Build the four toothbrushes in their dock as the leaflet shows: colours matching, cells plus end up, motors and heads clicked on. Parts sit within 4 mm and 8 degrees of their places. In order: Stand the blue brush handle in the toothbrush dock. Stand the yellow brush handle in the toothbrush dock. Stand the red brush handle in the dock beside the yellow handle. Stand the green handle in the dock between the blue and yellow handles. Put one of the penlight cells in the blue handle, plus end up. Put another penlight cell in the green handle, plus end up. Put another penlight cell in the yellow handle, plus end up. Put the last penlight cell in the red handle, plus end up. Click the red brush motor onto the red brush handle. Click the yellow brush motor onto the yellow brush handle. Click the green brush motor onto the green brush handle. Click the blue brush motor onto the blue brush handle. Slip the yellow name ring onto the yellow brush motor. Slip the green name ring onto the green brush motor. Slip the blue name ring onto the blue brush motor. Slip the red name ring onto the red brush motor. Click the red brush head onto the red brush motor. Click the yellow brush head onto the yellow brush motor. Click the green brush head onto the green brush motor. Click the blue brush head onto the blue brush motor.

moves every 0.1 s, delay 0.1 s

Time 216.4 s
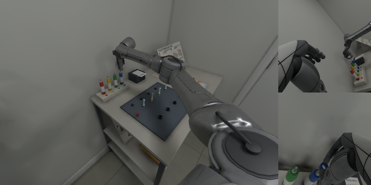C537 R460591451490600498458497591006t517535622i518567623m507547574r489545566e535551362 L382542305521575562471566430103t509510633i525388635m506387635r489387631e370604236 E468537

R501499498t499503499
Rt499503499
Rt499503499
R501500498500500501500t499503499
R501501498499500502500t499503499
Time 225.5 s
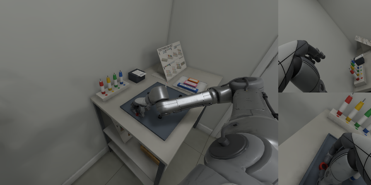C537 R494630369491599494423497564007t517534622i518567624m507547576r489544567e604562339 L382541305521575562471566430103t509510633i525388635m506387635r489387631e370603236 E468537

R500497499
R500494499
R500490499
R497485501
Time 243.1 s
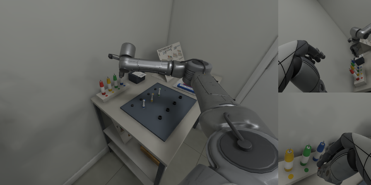C537 R461588421476597503507498600002t517540634i527556635m506560635r488547560e554552361 L382542305521575562471566430103t509510633i525388635m506387635r489387631e371604235 E468537

R447487490500518499500t499519493
R449490489500519499500t499519493
R455493490501519500500t499519493
R461496492501518500500t499519493
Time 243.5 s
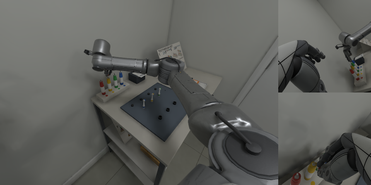C537 R439584418478597510534498594002t517540634i527556635m506560635r488547560e526552361 L382543305521575562471566430103t509510633i525388635m506387635r489387631e371604235 E468537

R472501494500515499500t499519493
R483506495500512499500t499518493e465499489
R493509497500508500500t499518493
R499509499t498518493
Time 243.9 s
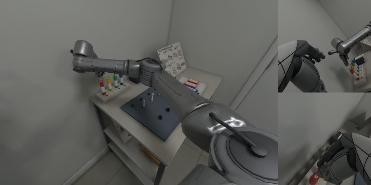C537 R430585416481597513549498587002t517540634i527556635m506560635r488547560e513551358 L382543305521575562471566430103t509510633i525388635m506387635r489387631e371604236 E468537

R501506500501501500500t498518493
R502502500t498518493
Rt498518493
Rt498518493m500486492
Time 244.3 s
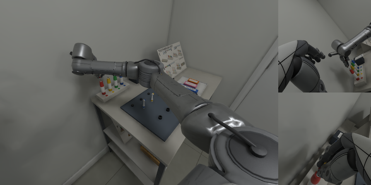C537 R430587416481597514551497586002t517540634i527556635m506560635r488547560e510552357 L382542305521575562471566430103t509510633i525388635m506387635r489387631e371604235 E468537

Rt498518493
Rt498518493m499488493
R503500500t498519493
R504500501t497513496i497494498m498491496
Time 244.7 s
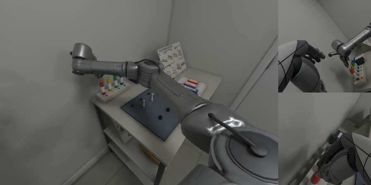C537 R430587417481597514551497586002t517540634i527556634m507561635r488547560e511552357 L382542305521575562471566430103t509510633i525388635m506387635r489387631e371604236 E468537

Rt497512496m499489494
Rt497512496i497494498
Rt497512495
Rt497512496
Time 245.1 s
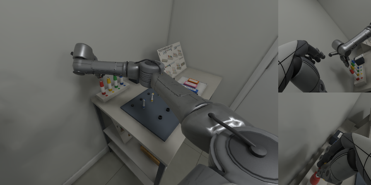C537 R431587417481597514551497586003t517540634i526557635m506560635r488547560e511552357 L382542305521575562471566430103t509510633i525388635m506387635r489387631e371604236 E468537

Rt497512496
R501499499499499499500t496512496
R501500499498497496500t496512496
R500500500498495494500t496513496
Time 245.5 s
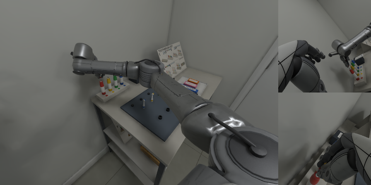C537 R430588417482598513550498587003t517539634i526557635m506560635r488547560e511552357 L382542305521575562471566430103t509510633i525388635m506387635r489387631e371604235 E468537

R499501500497493492500t496513496
R498501499496493492500t496512496m500490495
R499500499497494493500t496512496
R500500500498495495500t495512496
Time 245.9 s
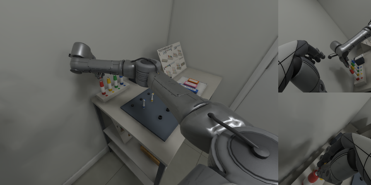C537 R430589417493600507541497591003t517539634i526557635m506560635r488547560e507550356 L382542305521575562471566430103t509510633i525388635m506387635r489387631e371604235 E468537

R501500499499497497500t495512496
R501502499t495512496
R501504499t495512496
R502505499t495512496
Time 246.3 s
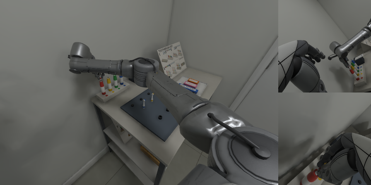C537 R430589417497600505538496593003t517539634i526557635m505560635r488547560e505550355 L382542305521575562471566430103t509510633i525388635m506387635r489387631e371604236 E468537

R502505499t495512496
Rt495512495
Rt495515495i497492497m501489495
Rt495517494i497491496m500488494
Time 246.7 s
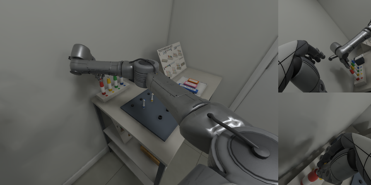C537 R430591417496600506538496593003t517539634i526557635m506560635r488547560e505551355 L382542305521575563471566430103t509510633i525388635m506387635r489387631e371604236 E468537

Rt495519493i497490495
R502502499t495519493
R502504499t495519493m500487493
R502506499t495518493i498491496
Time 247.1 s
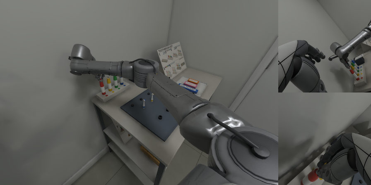C537 R430591417496600506538496593002t517540634i525556635m505560635r488547560e505551355 L382542305521575562471566430103t509510633i525388635m506387635r489387631e371604236 E468537

R501507499t494518493
R501507500t494518493
R502508499t494518493
R502510499t494518493
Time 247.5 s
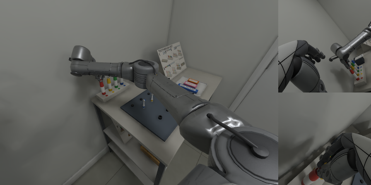C537 R430593417496600506538496593002t517540633i526556634m505559635r488547560e505552355 L382542305521575563471566430103t509510633i525388635m506387635r489387631e371604236 E468537

R502511500t494518493m501488494
R502512500t493518493
R502514500t493518493
R501513500t493518493m499489494
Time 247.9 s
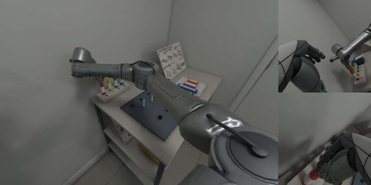C537 R430594417497600506538496593003t517539634i527557634m507560634r488547560e505553356 L382542305521575563471566430103t509510633i525388635m506387635r489387631e371605236 E468537

R501500500t502522492m499490496
Rt502522492
Rt502521492m500489495
Rt502520493
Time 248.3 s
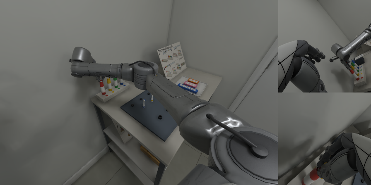C537 R430594417497600506538496593002t517540633i526557634m506560635r488547560e505553355 L382543305521575562471566430103t509510633i525388635m506387635r489387631e371604236 E468537

Rt502520493
Rt502520493
Rt502519492
R502500500t501510496i498495498m500494497
Rt500500499i500499500m500499500
R502499499t500499500i500501500m500501500
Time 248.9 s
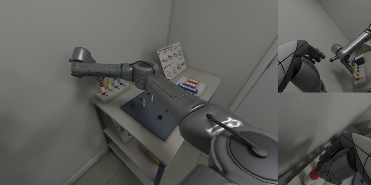C537 R430594417497600506538496593003t517540633i527557635m506561635r488547560e505553355 L382542305521575562471566430103t509510633i525388635m506387635r489387631e371604236 E468537

R501498499
Rt500501500i500501500m500502500
R502497499t500499500i500501500
R502496499t499496500i500505500m500505500
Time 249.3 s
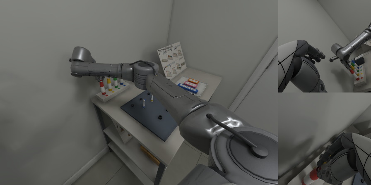C537 R430594417497600505538496593006t517538634i527559635m506562635r488547560e505553355 L382542305521575562471566430103t509510633i525388635m506387635r489387631e371604236 E468537

R502495500t499491500i499513500m501510500r500498505
R502494499t498490500i499516500m501512500r501497507
R502494499t499493500i499510500m501507500r501497507
R501492499r500499506
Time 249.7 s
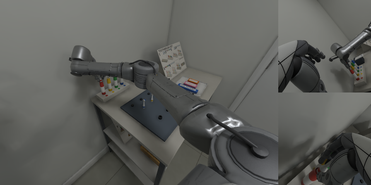C537 R430592417497600505538496593024t515531634i526570635m507572635r489545564e505552355 L382542305521575562471566430103t509510633i525388635m506387635r489387631e371604236 E468537

R501488499r500499504
R501480499r500500503
R502470499
R502468499500499500500r500500501
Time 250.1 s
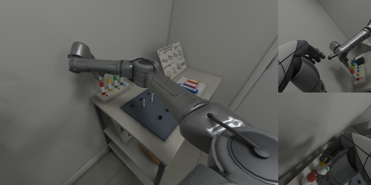C537 R430586417496600505538496593031t515527634i526574635m507574635r489543571e505548355 L382542305521575562471566430103t509510633i525388635m506387635r489387631e371604235 E468537

R503474499500497500500
R505483499499493500500e508490503
R509489499499488501500e519493507
R515494499499485501500
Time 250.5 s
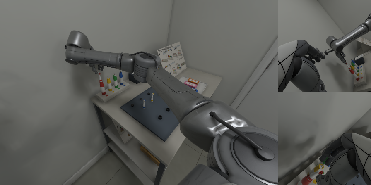C537 R431577417496600505533497594031t515527634i526574635m507574635r489543571e507544356 L382543305521575562471566430103t509510633i525388635m506387635r489387631e371605235 E468537

R519497498498483501500
R521497497498481502500
R524501496498480502500
R526503496498481502500
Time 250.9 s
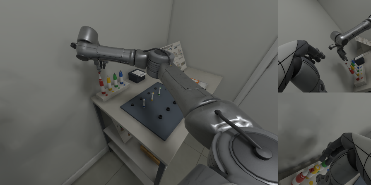C537 R438574416494600502505499600031t515527634i526574635m507574635r489543571e527543361 L382541305521575562471566430103t509510633i525388635m506387635r489387631e370603236 E468537

R527504496498481501500
R528505496498481501500
R529506496497481502500
R530507496497481502500e541504499
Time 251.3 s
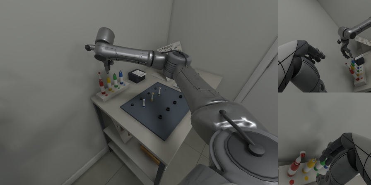C537 R447575414493600498480500598031t515527634i526574635m507574635r489543571e540545362 L382541305521575562471566430103t509510633i525388635m506387635r489387631e370603236 E468537

R531507496498481502500e540503498
R531507495498481502500e539502496
R531509495498481501500
R531509495498481501500
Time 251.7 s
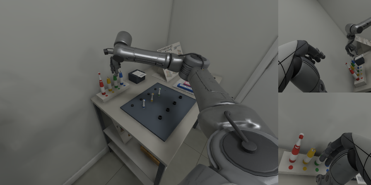C537 R460580412492599494454502589031t515527634i526574635m507574635r489543571e558548361 L382542305521575563471566430103t509510633i525388635m506387635r489387631e371605235 E468537

R532509495497481501500
R532509495497481502500
R532510495498481502500
R532510495498481502500
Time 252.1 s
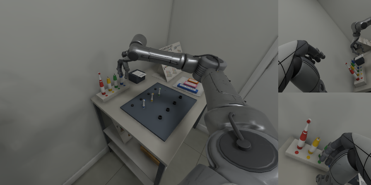C537 R475585410493599488428503570031t515527634i526574635m507574635r489543571e576548356 L382542305521575562471566430103t509510633i525388635m506387635r489387631e371604235 E468537

R532510495498480501500
R531510495498481501500
R531511495497481501500
R530512495497481501500
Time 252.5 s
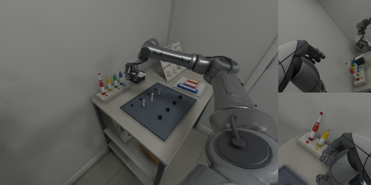C537 R488589408495599485412503546031t515527634i526574635m507574635r489543571e584549352 L382542305521575562471566430103t509510633i525388635m506387635r489387631e370604236 E468537

R530511495498481501500
R529511495498481501500
R528512495498481501500
R527512495497480501500
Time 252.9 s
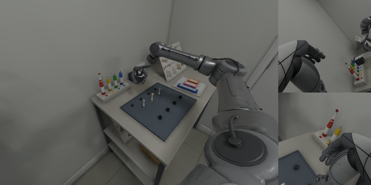C537 R500594406498598482402502520031t515527634i526574635m507574635r489543571e588551351 L382542305521575562471566430103t509510633i525388635m506387635r489387631e370604236 E468537

R526512496498480501500
R525513495498481500500
R523512495498481500500
R520512495497481500500
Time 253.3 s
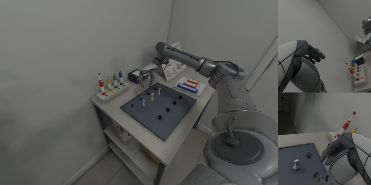C537 R512600405502598480400500492031t515527634i526574635m507574635r489543571e587554351 L382542305521575562471566430103t509510633i525388635m506387635r489387631e370604235 E468537

R518513496497481501500
R515513497498482501500e484507507
R511513497499485500500
R506511497499489499500
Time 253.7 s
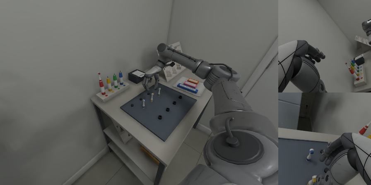C537 R518605404505597478405498468031t515527634i526574635m507574635r489543571e584557352 L382542305521575562471566430103t509510633i525388635m506387635r489387631e370604235 E468537

R502510497499493499500
R500507498
hold
R500500499500500500500
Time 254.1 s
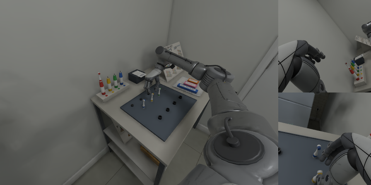C537 R520609403508597478409498458031t515527634i526574635m507574635r489543571e581559353 L382542305521575562471566430103t509510633i525388635m506387635r489387631e370604235 E468537

hold
hold
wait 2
R499498498
hold
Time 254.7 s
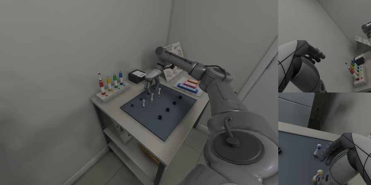C537 R520610403508597478409498458031t515527634i526574635m507574635r489543571e580559354 L382542305521575562471566430103t509510633i525388635m506387635r489387631e370604235 E468537

R499498498
hold
hold
R500504499
R500511499
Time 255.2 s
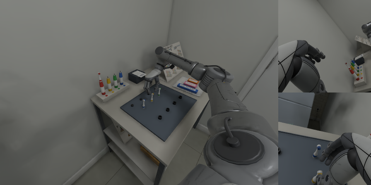C537 R520610403508597478409498458031t515527634i526574635m507574635r489543571e580560354 L382542305521575562471566430103t509510633i525388635m506387635r489387631e370604235 E468537

R500521499
R500528499
R500530498
R500525498
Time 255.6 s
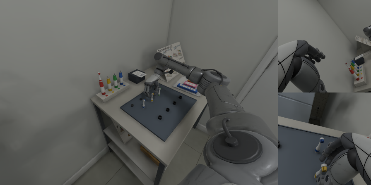C537 R520621403508597477409497458031t515527634i526574635m507574635r489543571e579565353 L382542305521575562471566430103t509510633i525388635m506387635r489387631e370604235 E468537

R500517498
R500509499
R500503499
hold
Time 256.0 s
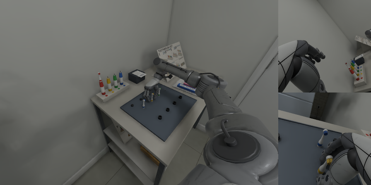C537 R520627403508597477409498458031t515527634i526574635m507574635r489543571e578568353 L382542305521575562471566430103t509510633i525388635m506387635r489387631e370604235 E468537

hold
R500500498m500499500
Rt501504500i500496500m500495500
R500500499
Rm500495500
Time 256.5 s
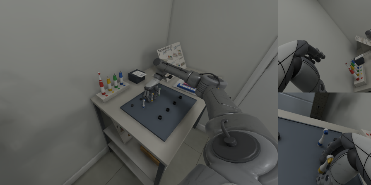C537 R520627403508597478409498458026t515529634i526572635m507571635r489543571e578568353 L382542305521575562471566430103t509510633i525388635m506387635r489387631e370604235 E468537

Rt500503500i500496500m500495500
Rm500495500
Rt500503500i500496500m500495500
Rt500503500i500496500m500495500
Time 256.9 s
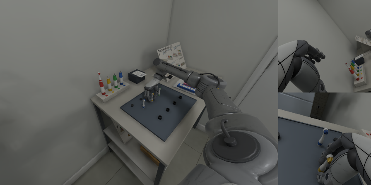C537 R520627404508597478409498458018t516533634i526567635m507565635r489543571e578568353 L382542305521575562471566430103t509510633i525388635m506387635r489387631e370604235 E468537

Ri500496500m500495500
Rt500503500i500496500m500495500
Rt500503500i500496500m500495500
Rt500503500i500496500m500500499
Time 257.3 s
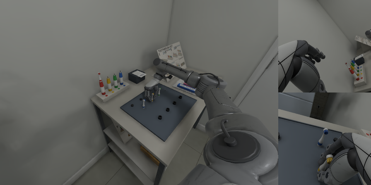C537 R520627404508597478409498458010t516536634i526563635m507560636r489543571e578568353 L382542305521575562471566430103t509510633i525388635m506387635r489387631e370604235 E468537

Rt500499500i500496500
R500498498t500501500i499499500m499498499
R500495498t501509498i499497499m499493498r500500499
R500490499t502516495i498495498m499490497r500500497
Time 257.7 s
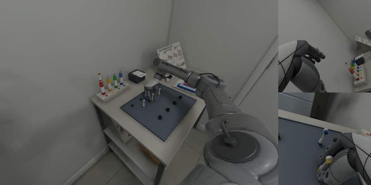C537 R520627403508597478409498458009t516535634i526560636m507560635r489543571e578568353 L382542305521575562471566430103t509510633i525388635m506387635r489387631e370604235 E468537

R500485499t502517494i498493497e498491503
R500482499t501515495i498492497m500490496r500500497
R498483499500504500500t501514496r500500497
R495484500500508500500t501514496r500500497
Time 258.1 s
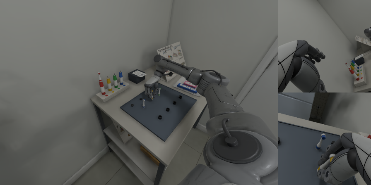C537 R519620404507597477409498460005t517538634i525560635m507559636r489543567e580564353 L382542305521575562471566430103t509510633i525388635m506387635r489387631e370604236 E468537

R489484503500512500500t501514495r500500497
R481482505500516500500t501515495r500501497
R474480506500518500500t501516494m498490495r500501497
R470479508500519501500t501516495r500501497
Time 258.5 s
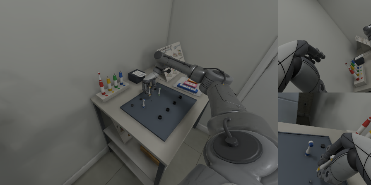C537 R512613406503597476402498480005t517538634i525560635m507559636r489544563e581561353 L382542305521575562471566430103t509510633i525388635m506387635r489387631e370604235 E468537

R466478509501519501500t501518494i498492497m499489494
R464478510501520500500t501520493i498490496m500489494r500501498
R462478511501520501500t501521492m499488494
R460478511501519501500t501521492r500502499e484492507
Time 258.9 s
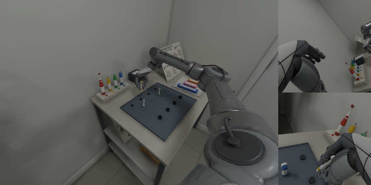C537 R497604411496597476400498509005t517538634i525560635m507558636r489545561e578558355 L382542305521575562471566430103t509510633i525388635m506387635r489387631e370604236 E468537

R459478511501519501500t501521492e483490507
R458478510501520500500t501521492m500489494
R458479511501520500500t500520492i498490496
R458479511501519501500t500520492
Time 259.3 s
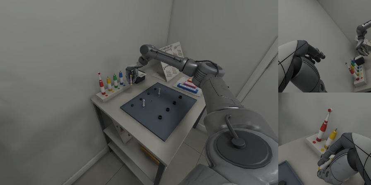C537 R479596416490597478407499537004t517539634i526560635m506557636r489547560e570554358 L382542305521575562471566430103t509510633i525388635m506387635r489387631e370604236 E468537

R459481511501520501500t500520492
R459482510501520500500t500520492
R460482510501519500500t500520492
R461484510502519500500t500520493
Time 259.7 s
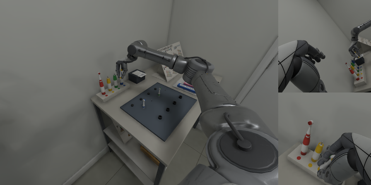C537 R461588422484597481421499561004t517539633i526560635m506557636r489547560e558551361 L382542305521575562471566430103t509510633i525388635m506387635r489387631e370604235 E468537

R463486510502520500500t500520493
R466489509501520500500t499520493
R469492507501519500500t499520492
R473495506501519501500t499520492
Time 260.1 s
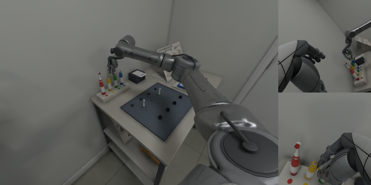C537 R448584426480597486439499579004t517539634i526559635m506557636r489547560e548550362 L382542305521575562471566430103t509510633i525388635m506387635r489387631e371604235 E468537

R481500504501516500500t499520492
R489505502501513500500t499520492e483503500
R495509500501508500500t498517494i498492497m500491495e490504500
R498509499501504500500t498515495i498493497m500492496e493505500
